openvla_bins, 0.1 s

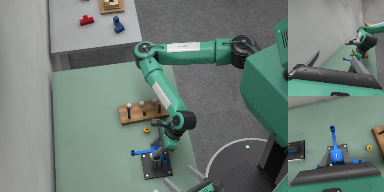R 43 213 1797, -51 58 63, -16 -79 60, 39. L 116 264 1484, -68 -53 50, 69 -23 69, 110. Camera 2488, -3 -60 -80

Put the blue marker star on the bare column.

128 129 129 128 128 128 67 128 128 128 128 128 128 255
